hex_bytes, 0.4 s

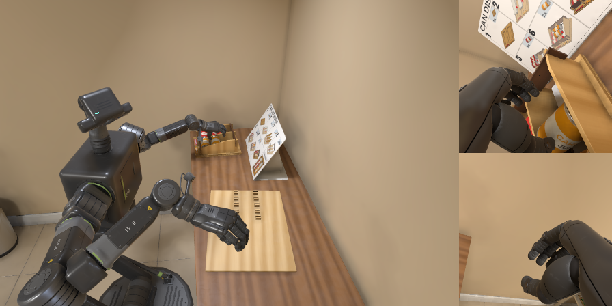R 21 646 547, 41 91 -9, 89 -42 -20, 24, tips 16 27 124, 21 67 125, 4 66 125, -13 67 121, -28 69 109. L -63 956 1595, 16 86 48, -95 26 -15, 63, tips 15 -8 125, 21 -86 125, 4 -86 126, -13 -87 121, -28 -89 109. Base. Camera 1843, 1 56 83, 100 -1 0

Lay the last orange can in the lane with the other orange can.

800800800800800800BF28008008008008008008008008008008008008008008005C3A015E17138098761037FF87180180178F8028007958017FF7908027FF7987D6800800800
